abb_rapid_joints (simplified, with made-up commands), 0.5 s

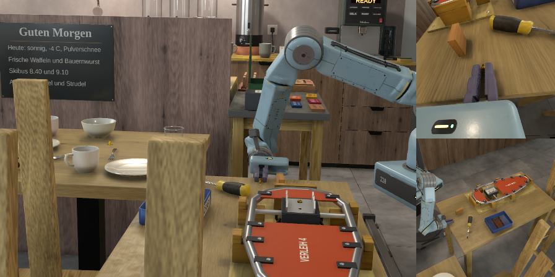R joints 12 63 -21 106 50 117 -28, 554 -49 3, 34 91 -24, 94 -35 2, 9. Torso joints 486. Base. Camera 1077 1417 445, -25 -95 -21, -97 25 2
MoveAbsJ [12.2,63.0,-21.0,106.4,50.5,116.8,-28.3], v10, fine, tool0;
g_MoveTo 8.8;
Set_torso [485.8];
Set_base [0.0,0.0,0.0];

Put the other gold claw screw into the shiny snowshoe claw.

MoveAbsJ [4.9,51.2,-24.7,112.2,54.6,107.7,-34.1], v200, fine, tool0;
g_MoveTo 0.0;
Set_base [-0.1,-0.1,0.0];
